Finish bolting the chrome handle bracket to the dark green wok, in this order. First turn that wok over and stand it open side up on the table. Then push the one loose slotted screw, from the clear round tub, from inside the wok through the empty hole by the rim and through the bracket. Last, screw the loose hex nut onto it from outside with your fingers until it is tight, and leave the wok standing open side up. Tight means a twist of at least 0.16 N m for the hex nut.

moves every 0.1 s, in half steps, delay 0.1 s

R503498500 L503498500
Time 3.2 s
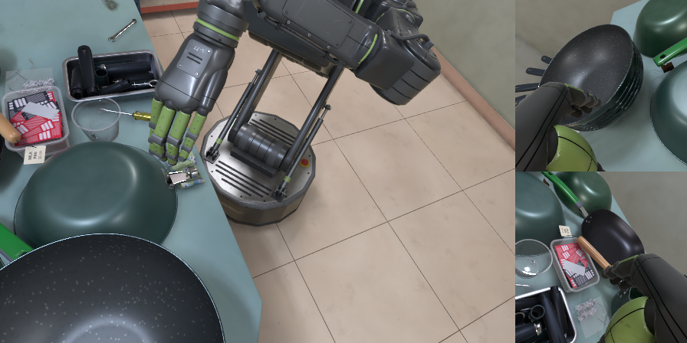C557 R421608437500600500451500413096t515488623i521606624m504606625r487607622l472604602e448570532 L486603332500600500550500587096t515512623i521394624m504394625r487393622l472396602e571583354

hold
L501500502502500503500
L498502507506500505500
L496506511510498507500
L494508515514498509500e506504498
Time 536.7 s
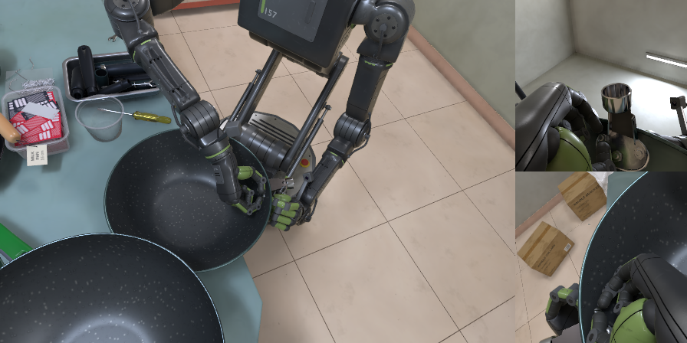C557 R530667338586551502479538410000t518535606i519556608m507544568r490541561l479540555e449622421 L529668338413451499462566564002t518466607i518440608m506456575r490460566l479461559e599682408

Ri501497499 Lt500498500i501505500
Li500500501
Lt500501499i500501499
Lt500500498i500502498m500500497r500499498l500499498
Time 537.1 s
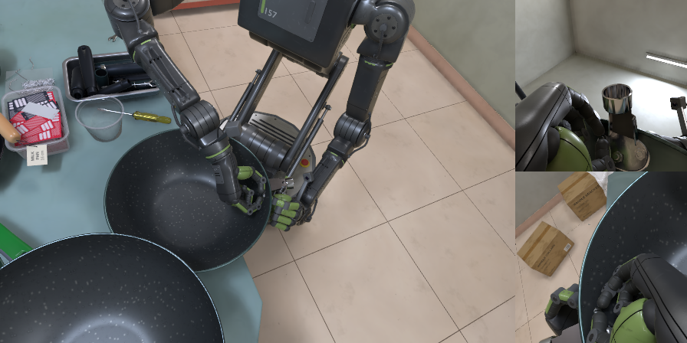C557 R530667338586551502479538410000t518535606i519556608m507544568r490541561l479540555e449622421 L529668338413451499462566564000t518464607i519443608m506457574r490460566l479461559e599682408

Lt500499498i500504498r500500497l501500497
Lt500499499m500500497r500500497l501500497
Lm500500497r500500497l500500498
Lm500500497l500499498
Lm500500497r500499498
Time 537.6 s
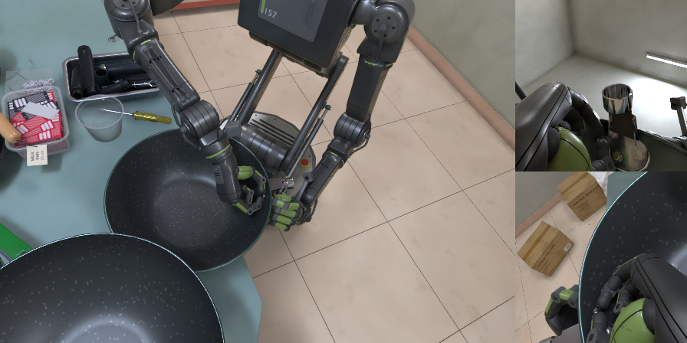C557 R530667338586551502479539410000t518535606i519555608m507544568r490541561l479540555e449622421 L529668338413451499462566564000t518464606i518443608m506456570r490460562l479461556e599682408

hold
Rt501503499 Lr500499498
Rm500500499l500501499 Lr500499499l500500499
hold
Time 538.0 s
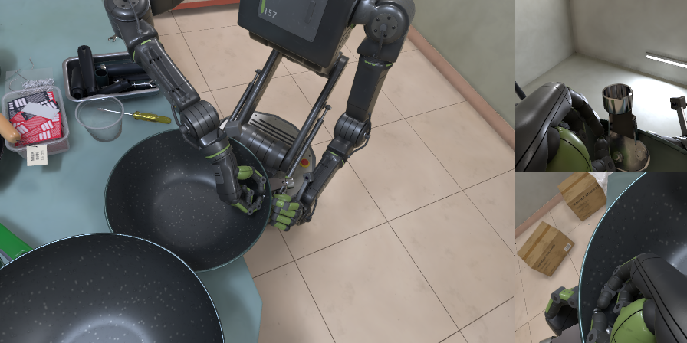C557 R530667338586551502479539410000t518535607i519555608m507544568r490541561l479540555e449622421 L529668338413451499462566564000t518464606i518443608m506456567r490459560l479460555e599682408

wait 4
Li500501499m500500501r500500501l500500501
Lt500502500i500496500m500500502r500500502l500500502
Lt500503500i500495500m500500503r500500503
Lt501503500m500500503l500500502
Lm500500503r500500502
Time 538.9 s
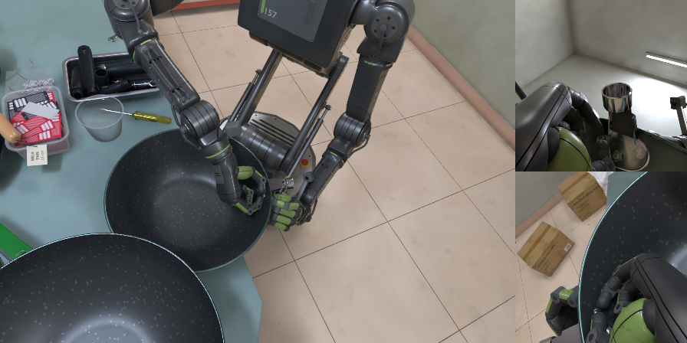C557 R530667338586551502479539410000t518534607i519555608m507544567r490542560l478541554e449622421 L529668338413451499462566564002t518466605i518440608m506456569r490459562l478460556e599682408

Lr500500502l501501502
Lt501500500i500501500m500500502
Lt501498500i500503500r500500502
Lt500496499i500506499l500500501
Lt500494499i501507499m500499501
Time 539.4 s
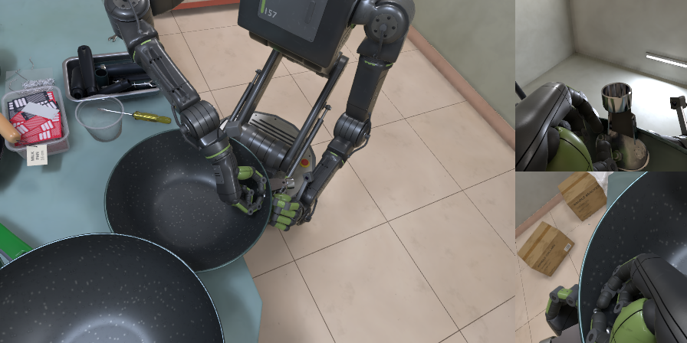C557 R530667338586551502479538410000t518535607i519555608m507544567r490542560l478541554e449622421 L529668338413451499462566564003t519466605i518440608m506457573r490459565l479461558e599682408

Lt499495499i501506499
Lt499496499
Lt498496499m500500501r500500501
Lt497496499i502505498l500500501
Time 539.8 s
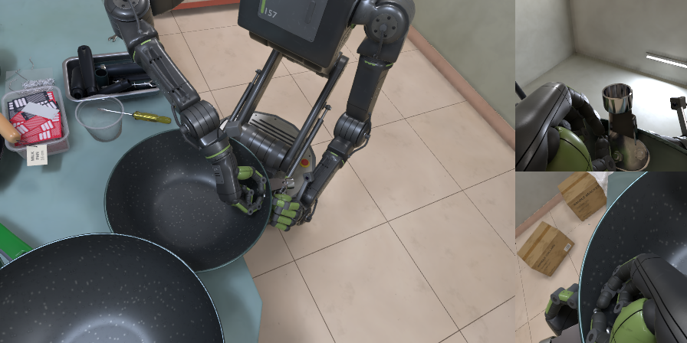C557 R530667338586551502479538410000t518535607i519555608m507544567r490542560l478541554e449622421 L529668338413451499462566564000t518464606i519443609m506456574r490459566l478461559e599682408

Lt497496498
Lt497495498i503506498
Lt497495498
Lt497494498i502506497
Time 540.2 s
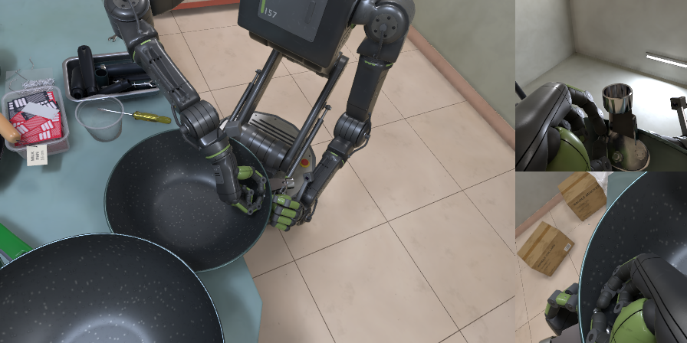C557 R530667338586551502479539410000t518534607i519555608m507544567r490542560l478541554e449622421 L529668338413451499462566564000t514463606i522444609m506456574r490459566l478461560e599682408

hold
Lt498499500i502502499
Lt497502500i503499500
Lt496503500i503498500
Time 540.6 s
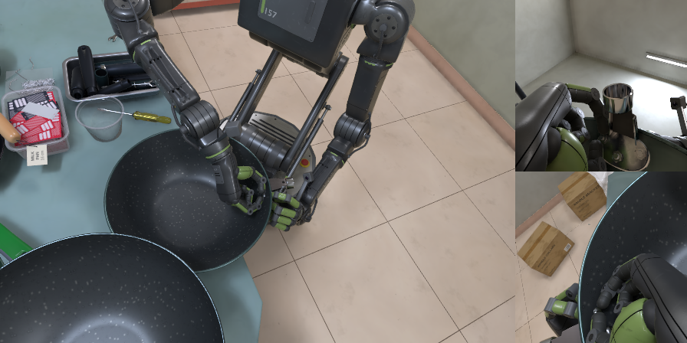C557 R530667338586551502479539410000t518534607i519555608m507544567r490542560l478541554e449622421 L529668338413451499462566564000t510461606i526445608m506456574r490459566l478461560e599682408

Lt499503500i501496500
Lt504503500i496495500
Lt509503500i492496500
Lt510503500i491497500
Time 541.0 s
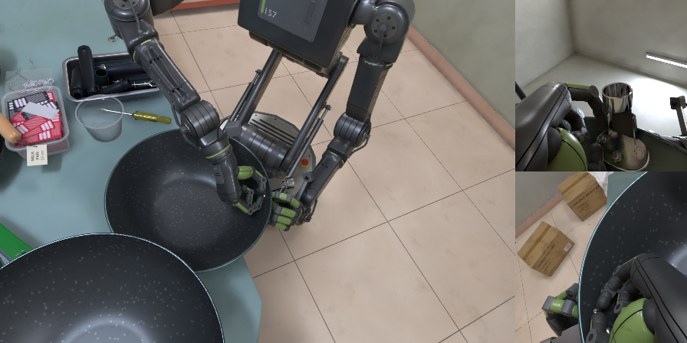C557 R530667338586551502479538410000t518534607i519555608m507544567r490542560l478541554e449622421 L529668338413451499462566564002t510465606i525440608m506456574r490459566l478461560e599682408

Lt507501499i495501499
Lt503498499i498504499
Lt500495499i500507499
Lt499494499i501507499
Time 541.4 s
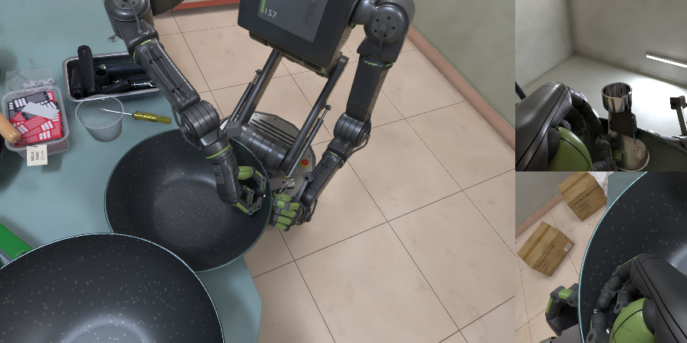C557 R530667338586551502479538410000t518534607i519555608m507544567r490542560l478541554e449622421 L529668338413451499462566564002t519465605i518441607m506456574r490459566l478461560e599682408

hold
Lt499496499
Lt499496499i502505498
Lt498496498i503505498
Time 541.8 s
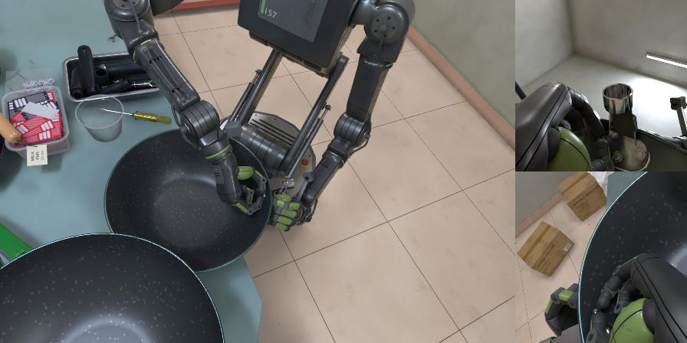C557 R530667338586551502479538410000t518534607i519555608m507544567r490542560l478541554e449622421 L529668338413451499462566564000t517464606i519443608m506456574r490459566l478461560e599682408

Lt497495498i503505498
Lt497495498
Lt497495499i501506498
Lt498494499i501506498
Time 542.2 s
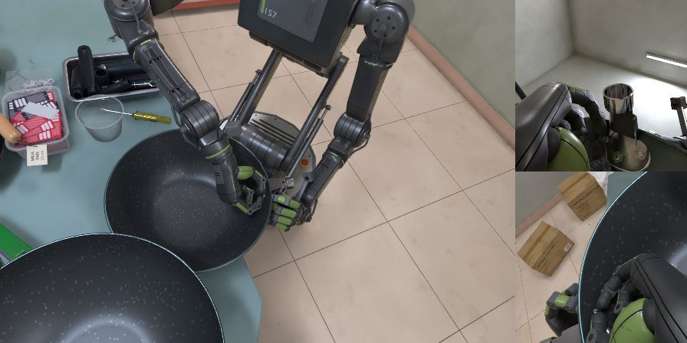C557 R530667338586551502479539410000t518534607i519555608m507544567r490542560l478541554e449622421 L529668338413451499462566564000t513463606i523444608m506456574r490459566l478461560e599682408

Lt497498499i502503499
Lt497500499i503500499
Lt496502499i503498499
Lt497503500i502497500
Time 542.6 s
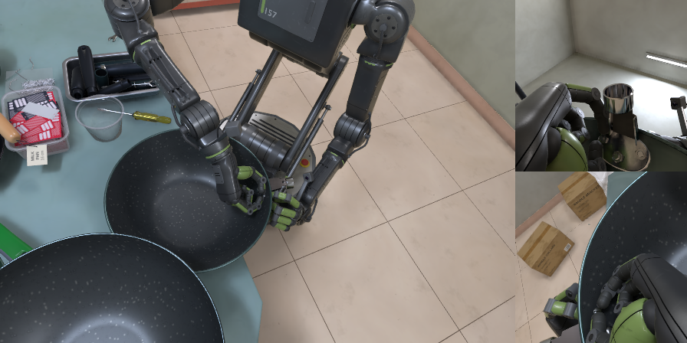C557 R530667338586551502479539410000t518534607i519555608m507544567r490542560l478541554e449622421 L529668338413451499462566564000t509461606i526445608m506456574r490459566l478461560e599682408

Lt502503500i498496500
Lt508503499i494495500
Lt510503500i491496500
Lt508502500i493499500
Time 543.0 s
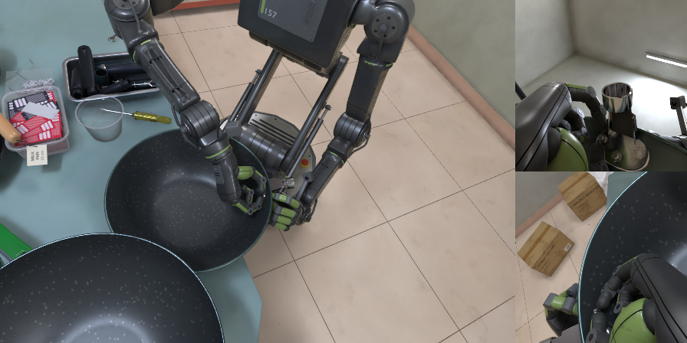C557 R530667338586551502479538410000t518534607i519555608m507544567r490542560l478541554e449622421 L529668338413451499462566564002t513465605i523440608m506456574r490459566l478461560e599682408

Lt504499500i497503500
Lt501496499i500506499
Lt500494499i501507499
Lt499496499
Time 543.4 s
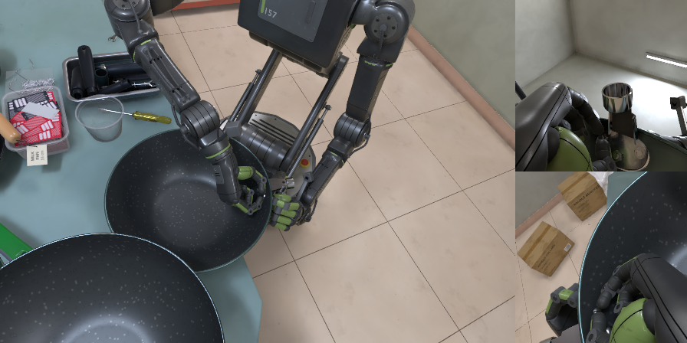C557 R530667338586551502479538410000t518534607i519555608m507544567r490542560l478541554e449622421 L529668338413451499462566564000t519464605i519442608m506456574r490459566l478461560e599682408

hold
Li501505498
Lt498496499
Li502505498
Lt498496498
hold
Lt498496498i501505497
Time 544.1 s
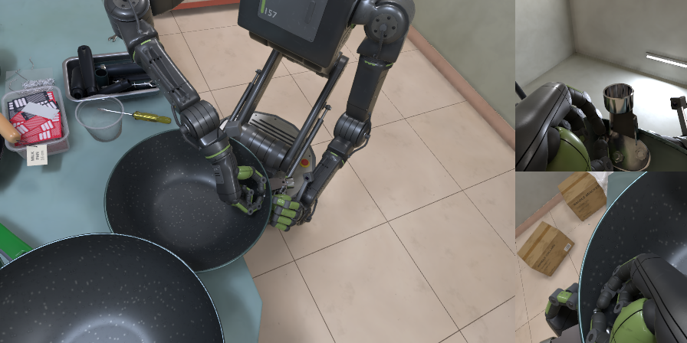C557 R530667338586551502479539410000t518534607i519555608m507544567r490542560l478541554e449622421 L529668338413451499462566564000t516463606i521443609m506456574r490459566l478461560e599682408

Lt499496498
Lt498501500i502501499
Lt498502499i502498499
Lt498503499i502497499
Lt501503500i500496500
Lt503502500i497497500
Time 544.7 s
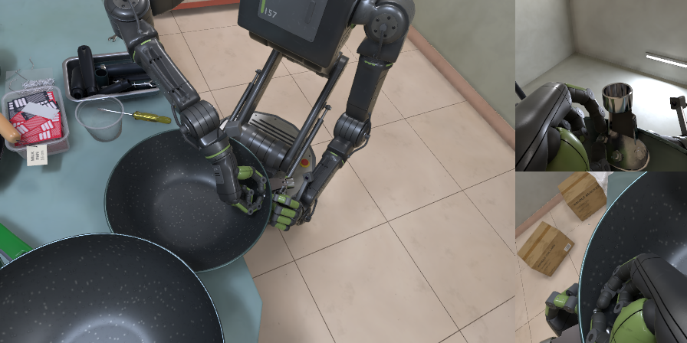C557 R530667338586551502479538410000t518534607i519555608m507544567r490542560l478541554e449622421 L529668338413451499462566564001t513465605i523441607m506456574r490459566l478461560e599682408

Lt505501500i495498500
Lt505501500
Lt503499500i498502500
Lt501497500i500505500
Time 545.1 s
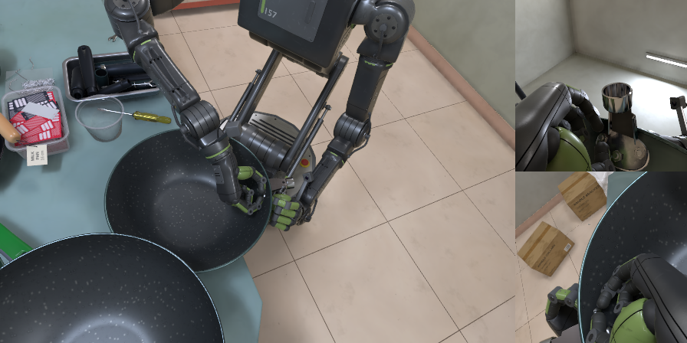C557 R530667338586551502479538410000t518534607i519555608m507544567r490542560l478541554e449622421 L529668338413451499462566564005t518467605i519438608m506456574r490459566l478461560e599682408

Lt500494499i500508499
Lt499495499
hold
Li501505498
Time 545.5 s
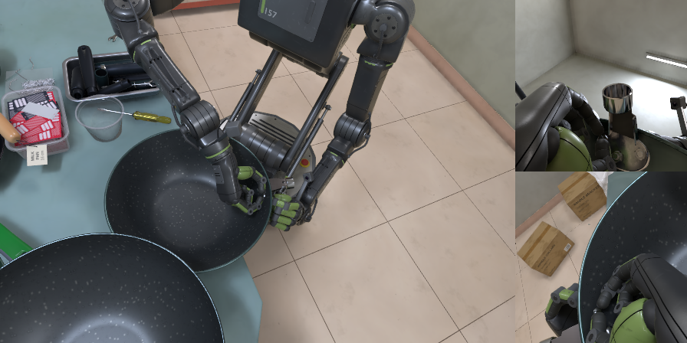C557 R530667338586551502479538410000t518534607i519555608m507544567r490542560l478541554e449622421 L529668338413451499462566564000t518464606i518442608m506456574r490459566l478461560e599682408

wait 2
Lt499497499
hold
Lt499496498i502505498
hold
Lt499500499i501501499
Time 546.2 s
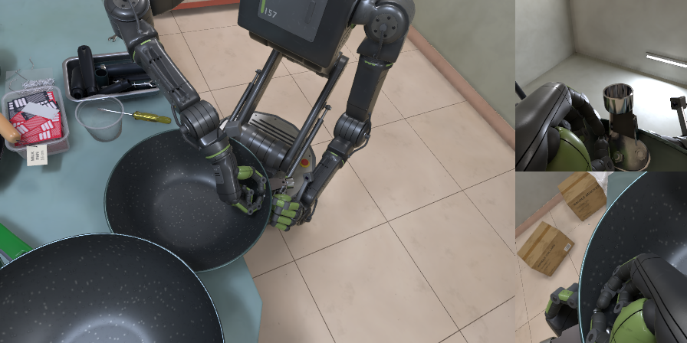C557 R530667338586551502479539410000t518534607i519555608m507544567r490542560l478541554e449622421 L529668337413451499462566564000t517464606i520443609m506456574r490459566l478461560e599682408

Lt499502499i500498499
Lt499503499i500496499
L501498502t500503500
Lt501502500i499498500
Lt502501500i498499500
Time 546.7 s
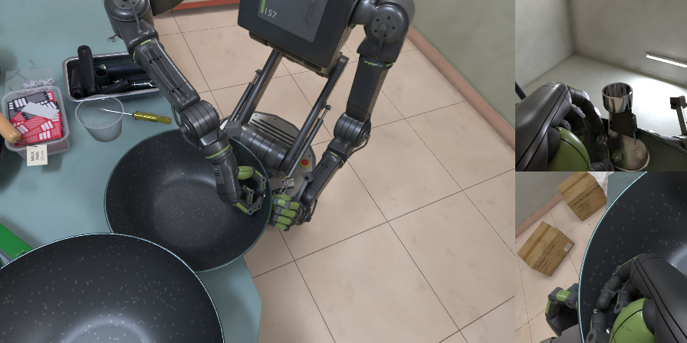C557 R530667338586551502479538410000t518534607i519555608m507544567r490542560l478541554e449622421 L529668338413451499462566564003t516466605i520439608m506456574r490459566l478461560e599682408

Lt503500500
Li499501500
Lt501498500i500504500
Lt500495499i501507499
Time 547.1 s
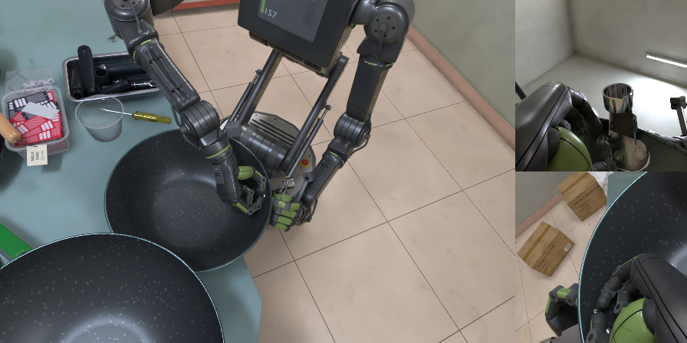C557 R530667338586551502479538410000t518534607i519555608m507544567r490542560l478541554e449622421 L529668338413451499462566564004t519467605i518439608m506456574r490459566l478461560e599682408

Rt501504498i500498499r500500499 Lt500494499i501507499
Lt499496500
Lt499498500
hold
hold
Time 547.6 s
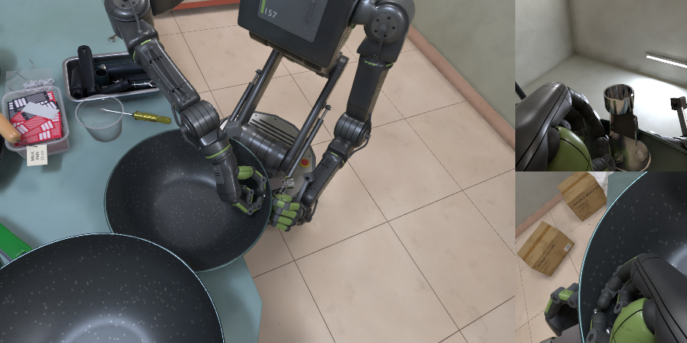C557 R530667338586551502479538410000t518534607i519555608m507544567r490541560l478541554e449622421 L530668337413451499462566564000t518462605i519443608m506456574r490459566l478461560e599682408

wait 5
Lt499503500i500499499
Lt499504500i501496499
L500498503t500505500
Li500497500
Li499499500
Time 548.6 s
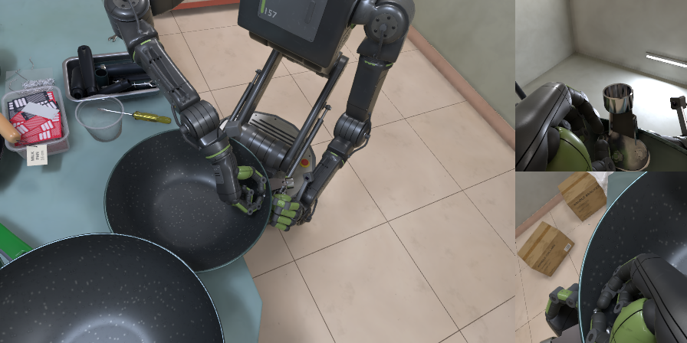C557 R530667338586551502479538410000t518534607i519555608m507544567r490541560l478541554e449622421 L529668338413451499462566564003t517466605i519440607m506456574r490459566l478461560e599682408

L501498502t501500500
hold
Lt501498500i500502500
Lt500497500i500505499
Lt500494500i501507499
Lt499495499i501506499
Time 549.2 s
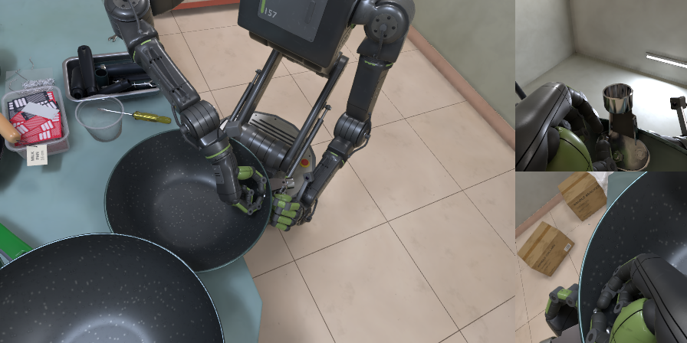C557 R530667338586551502479538410000t518534607i519555608m507544567r490541560l478541554e449622421 L529668338413451499462566564002t519465605i518441607m506456574r490459566l478461560e599682408

hold
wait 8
Lt500502500i500500499
Lt500504500i500496499
Lt500505501i500496500
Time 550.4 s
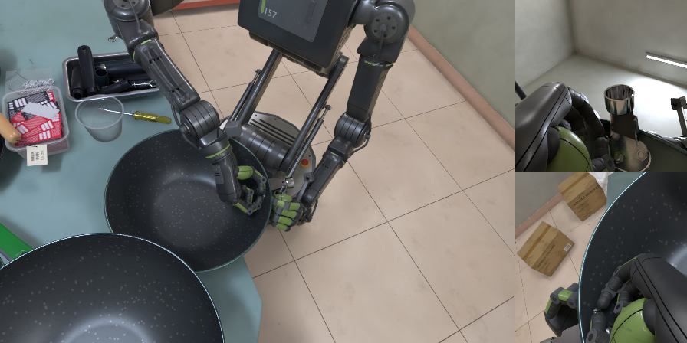C557 R530667338586551502479538410000t518534607i519555608m507544567r490541560l478541554e449622421 L530668338413451499462566564000t518462605i519443608m506456574r490459566l478461560e599682408

hold
L501498502
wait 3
Lt500501501i499499500r500501500
Ll501500500
Rt500503498i500499499 L500498500503502500500t500500501i499500500
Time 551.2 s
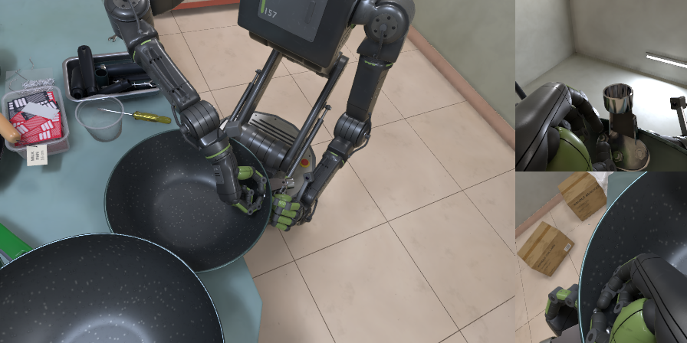C557 R530667338586551502479538410000t518534607i519555608m507544567r490541560l478541554e449622421 L530668338413451499462566564005t518467606i519439608m506456574r490459566l478461560e599682408

Rt500501500i500499500 L498498501513508500500
Rt500499500i500501500 L500496503526514501500
Rt500496500i500503500 L500496503531516501500
Ri500504500 L500498503531518501500
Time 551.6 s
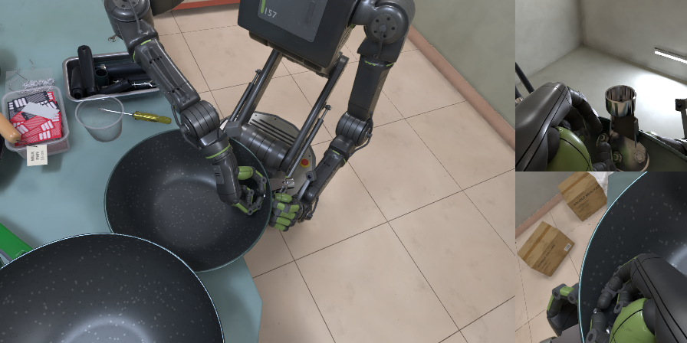C557 R530667338586551502479538410000t518534607i519555608m507544567r490541560l478541554e449622421 L529668338413451499466559573005t518467607i518439608m506456574r490460566l479461560e602683410

Rt499499500i499505500m500500503r500500502l500500502 L497498502531518501500
Rl500499502 L497496502531518501500
Rt500502500m500500503l500499502 L498496504531518501500
Rt500501500r500499502 L498496504531518501500
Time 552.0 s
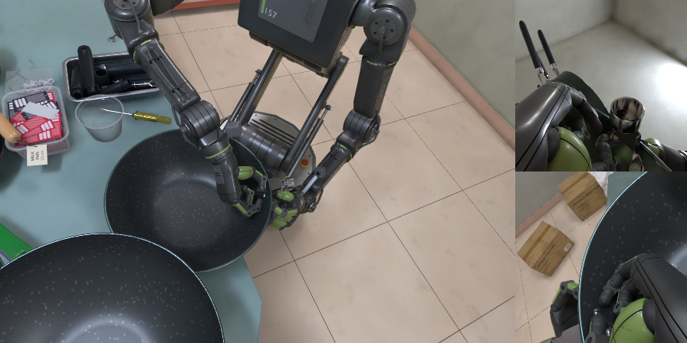C557 R530667338586551502479539410005t518532607i518561608m507544570r490541561l478540556e449622421 L529668338413450499477539589005t518467607i518439608m506456574r490460566l479461560e608682414

L497496502531518501500t500501500
L498496501528516501500
L498498501517508500500
R501498502m500500502r500500501l501500501
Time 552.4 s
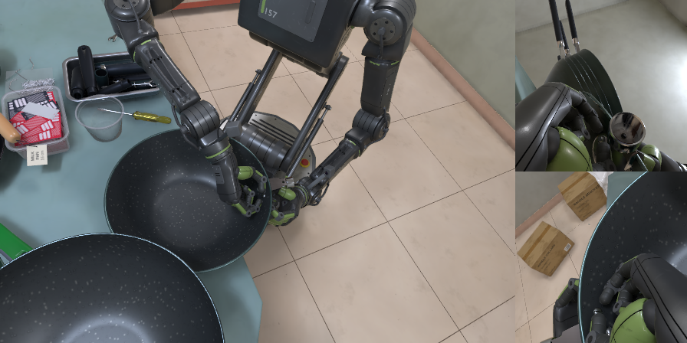C557 R530667338586551502479539410004t518533607i518561608m507544571r490540563l478540557e449622421 L529668338414450499489517598005t518467607i518439608m506456574r490460566l479461560e615681415

Rr500500502l500500502
Rl500500502 L500498503
Rm500500501
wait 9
Rt500504500i501495500m499500501r500500501l501499501 Lt500495500i501505500
R502498503
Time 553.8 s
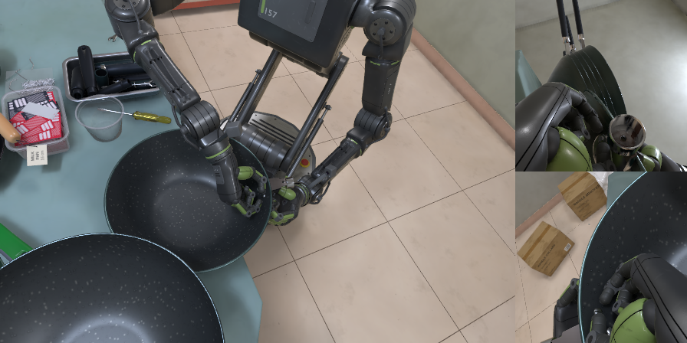C557 R530667338586551502479539410004t518533606i518561608m507543573r490540565l478540559e449622421 L529668338413450499490514598005t518468607i518439608m506456574r490460566l479461560e616681415

Rt500499500i501495500m500500501 Li501505500
Ri500495500 Lt500501499i500502498
Rt500499499i500499499 Lt500499498i500504497m500500498r500500497l500500498
Rt500503498i500498498m500500498r500500498l500501498 Lm500500497l500500497
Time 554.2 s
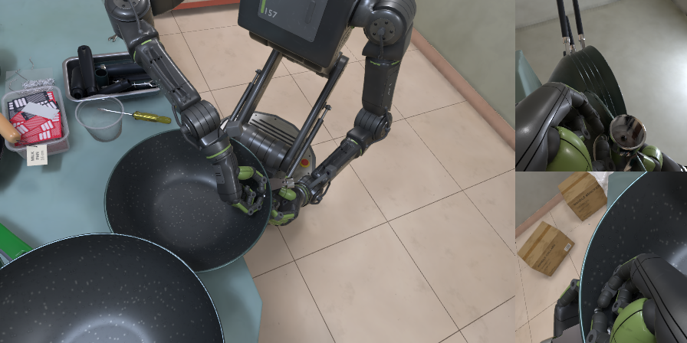C557 R531667338586551502479538410001t518534606i519556608m506543574r491540566l479539560e449622421 L529668338413450499490514598002t517465607i518441609m506456574r490460566l479461560e616681415

Rm500500497r500500497l500500497 Lm500500497r500500497
Rt500503499i500497498m500500497 Lm500500497r500500497l501500497
Rm500500497r500500497l500500497 Lm500500497r500500497
Rm500500497r499500497 Lm500500497r500500497l500499498
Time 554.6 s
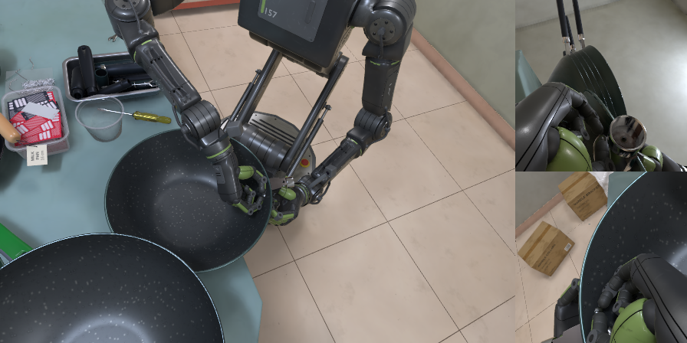C557 R531667338586551502479539410000t518534606i519556608m507543571r491540563l479539557e449622421 L529668338413450499490514598002t517465606i518441608m506456571r490460563l479461556e616681415

Rm500500497 Lm500500497r500499498
Rm500500497r500501498l500501498 Ll500499499
Lr499499499
Lm500500499
hold
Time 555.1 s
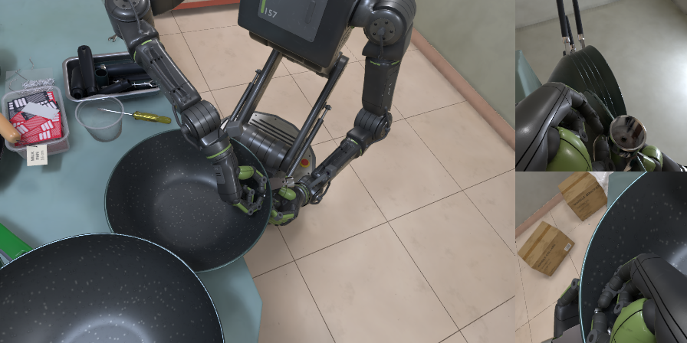C557 R531667338586551502479539410000t518534606i519556608m507543567r490541560l478540554e449622421 L529668338413450499490514598002t517465606i518441608m506456566r490459559l479459554e616681415

hold
hold
hold
hold
hold
hold
hold
hold
hold
hold
Li501504498
hold
hold
hold
hold
hold
hold
hold
hold
hold
hold
hold
Lt501498500
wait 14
R500498503 L500496503
hold
hold
hold
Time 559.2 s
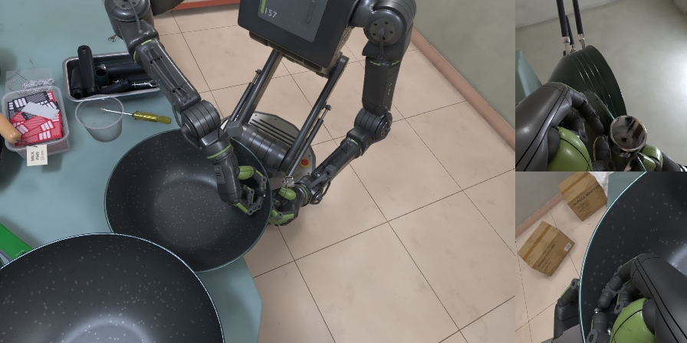C557 R531667338586551502479539410000t518534606i519556608m507543567r490541560l478540554e449622421 L529668338413450499490514598002t518465606i518441608m506456566r490459559l479459554e616681415

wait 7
L498496501487494500500i501505497
L498496501476486498500t500495498i501507496m500500499r500499498l500500499
L498496501472484499500t500494498i501508496m500500498l500499498
L500496503472484499500m500499498r500499498
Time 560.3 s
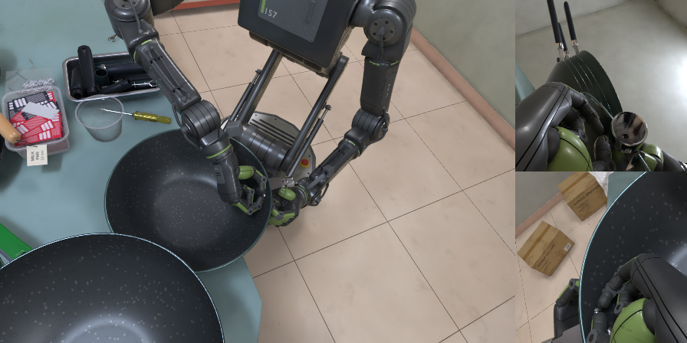C557 R531667338586551502479539410000t518534606i519556608m507543567r490541560l478540554e449622421 L529668338413450499485523596002t518466606i518441608m506456566r490459559l478459554e613681415

L500494503470484497500t500494497m500499498r500499498l500499498
L498494501469484499500
L500494503470484500500m500500499
L500494503472482499500
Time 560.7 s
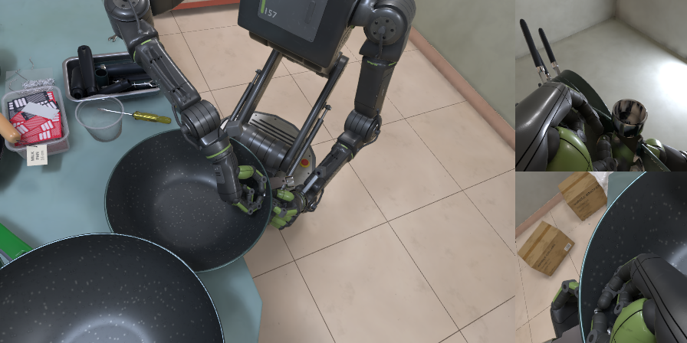C557 R531667338586551502479539410000t517534606i519555607m507543567r490541560l478540554e449622421 L529668337413451499475544586003t519466606i518441609m506455563r490457556l478458551e607682413

Ri500498500m500501500r499501499 L500492503470482500500t499494497i502509495
Rt500504498 L500492503470484500500
Ri500499500 L498492504470484500500
L498492504469484499500
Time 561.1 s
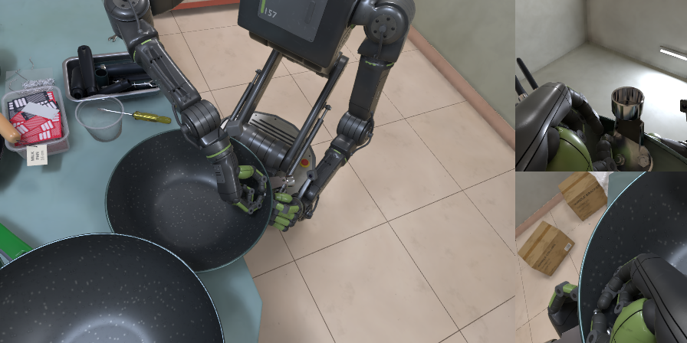C557 R531667339586551502479539410001t517534607i519554607m507544566r490542559l478540554e448622421 L529668337413451498465561571003t519466606i518441609m506455563r490457556l478458551e601683409

L499492506469484499500
R499498498t500504498i500499499 L499492506472484499500
R499498498498502501500 L499492506472484499500
Rt501504497 L499492508472486499500
